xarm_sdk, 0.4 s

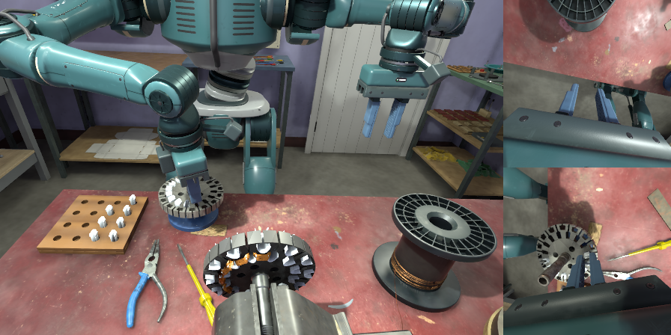R 412 -17 97, -15 6 -99, 91 39 -11, 11. L 332 341 206, -1 1 -100, 0 -100 -1, 33. Base. Camera 844 77 432, -85 3 -53, 0 100 4
right.set_servo_cartesian([411.7, -16.9, 97.2, -173.6, -6.4, 112.5])
right.set_gripper_position(84)
left.set_servo_cartesian([331.9, 340.6, 206.2, -179.5, 0.5, -0.1])
left.set_gripper_position(255)
base.move(0.0, 0.0, 0.0)

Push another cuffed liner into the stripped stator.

right.set_servo_cartesian([407.8, -15.6, 94.1, -179.3, -1.3, 112.8])
right.set_gripper_position(52)
left.set_servo_cartesian([332.1, 340.5, 205.9, -179.5, 0.6, -0.1])
base.move(0.0, 0.1, 0.0)
